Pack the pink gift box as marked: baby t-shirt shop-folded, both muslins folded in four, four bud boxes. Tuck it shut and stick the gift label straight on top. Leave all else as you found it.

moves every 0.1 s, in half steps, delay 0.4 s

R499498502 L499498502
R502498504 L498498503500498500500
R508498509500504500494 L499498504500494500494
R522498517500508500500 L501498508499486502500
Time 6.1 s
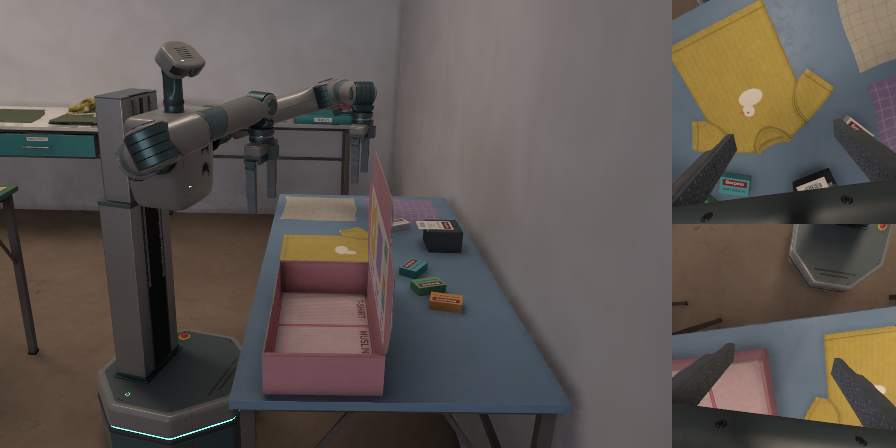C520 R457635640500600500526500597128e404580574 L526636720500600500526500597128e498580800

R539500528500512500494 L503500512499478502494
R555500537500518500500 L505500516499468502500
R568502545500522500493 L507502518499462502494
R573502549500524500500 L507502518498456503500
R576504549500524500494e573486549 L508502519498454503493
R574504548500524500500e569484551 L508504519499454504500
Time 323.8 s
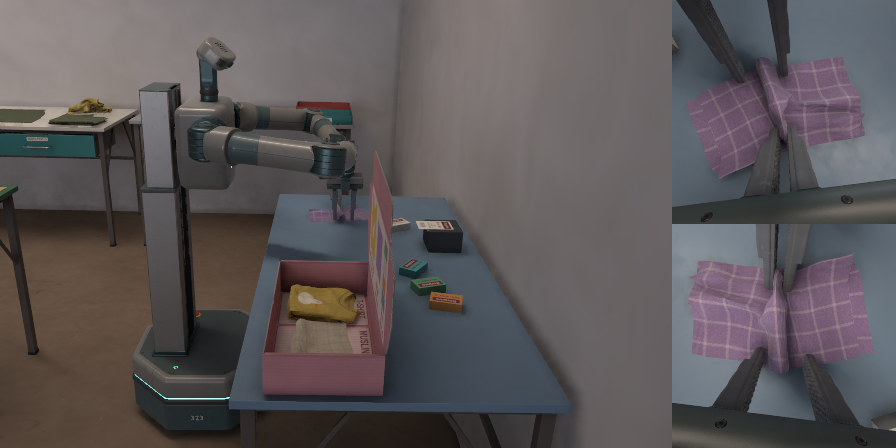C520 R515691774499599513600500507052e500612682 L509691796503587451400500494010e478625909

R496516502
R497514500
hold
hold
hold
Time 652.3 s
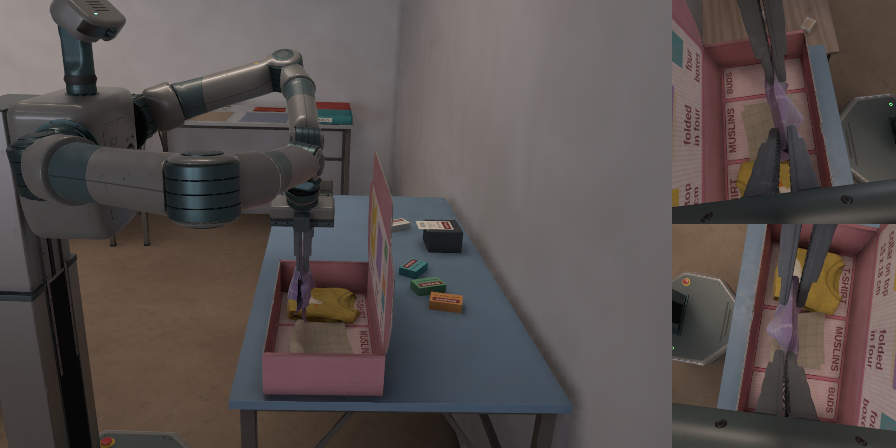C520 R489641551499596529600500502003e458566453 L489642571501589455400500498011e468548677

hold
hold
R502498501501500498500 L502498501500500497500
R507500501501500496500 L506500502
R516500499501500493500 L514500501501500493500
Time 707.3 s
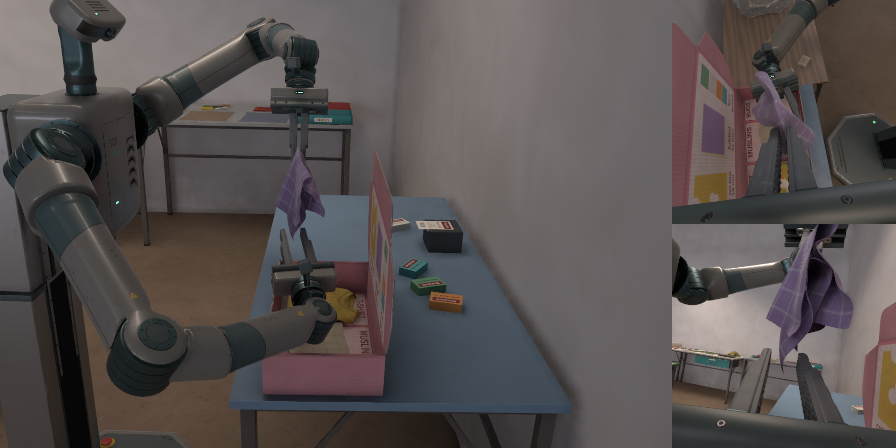C520 R483626566478469593597500523034e435631447 L485590575501585447400500498008e452529690

L498498499
hold
hold
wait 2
R497498500
hold
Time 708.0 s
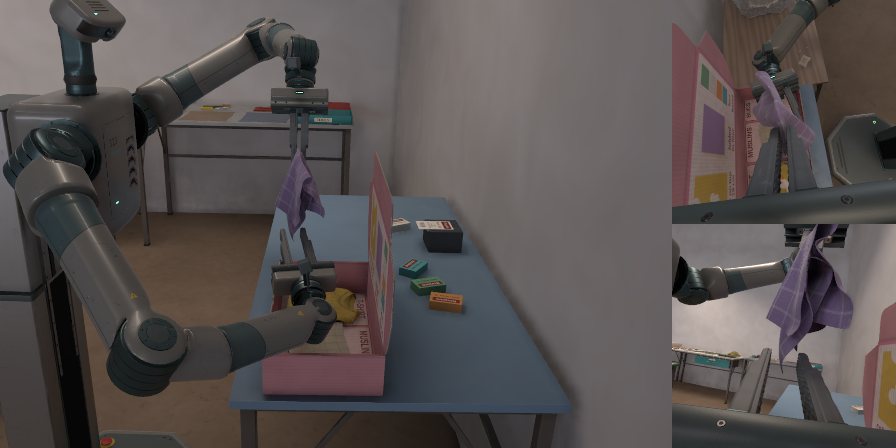C520 R483626566478469593597500523034e435631447 L485590575501585447400500498008e452529690

hold
hold
R497498500500500500466
hold
hold
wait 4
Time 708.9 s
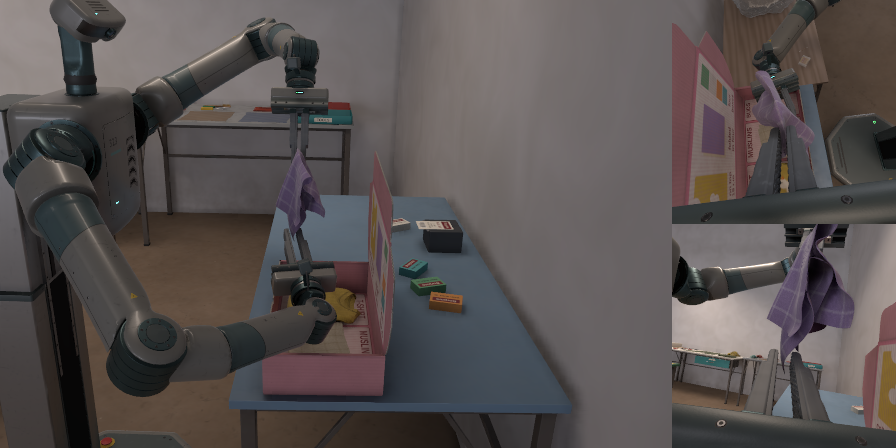C520 R482626566478469593597500523002e435631447 L485590575501585447400500498008e452529690

R498496499496500499500 L496498502
R496494495493502499500 L495500504497500500500
R495490486485506496500 L494500505494500501500
R492488481478508496500 L494502508493500499500
R491482475471510495500e486428443 L491502511490500500500
R491478473465512496500 L491504511490500500500
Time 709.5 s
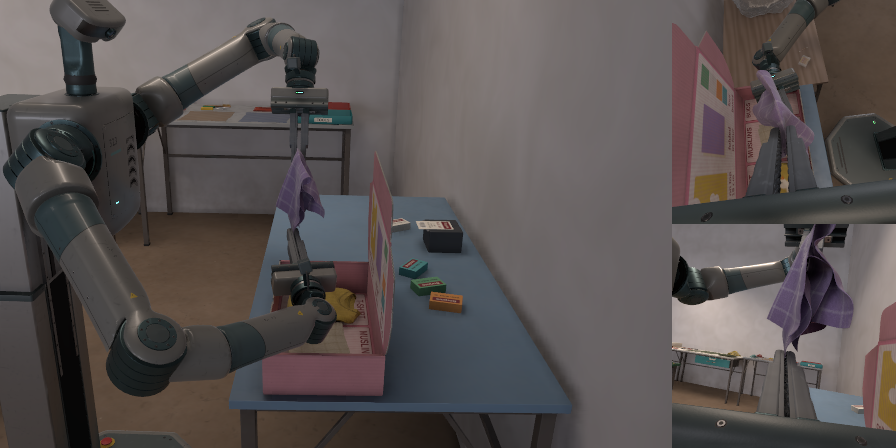C520 R483626566478470593597500523002e435630447 L485590575501585447400500498008e452529690

R493474469462514496500 L491504511488500499500
R493474469461514495500 L493504512488500499500
R492472471461514495500 L491504511487500500500
R492470474461514495500 L491504511487500500500
R494468475461514495500 L491504508487500500500
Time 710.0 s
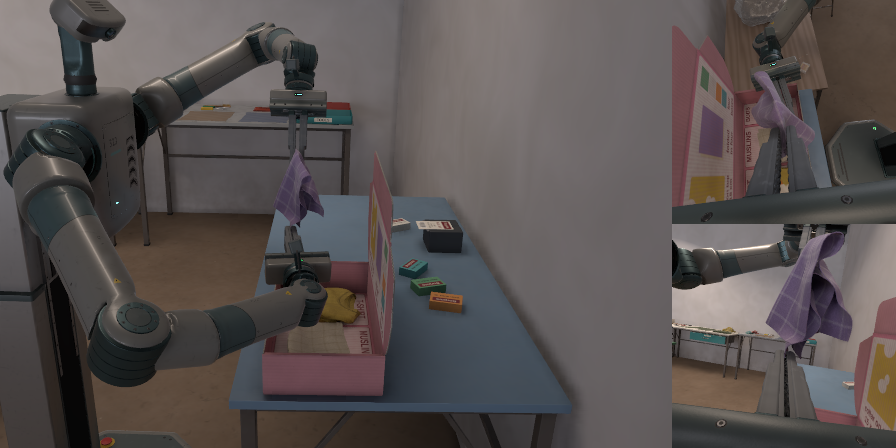C520 R482623561484487598599501516002e432620438 L484590576501582442400500498008e451532694

R494466478461512495500 L492504507488500499500
R493464479461508495500 L491506505488500499500
R492462481460506497500 L492504504487500500500
R493460479458504498500e508394496 L492504504487500500500
R495458481458502498500 L492504501487500500500
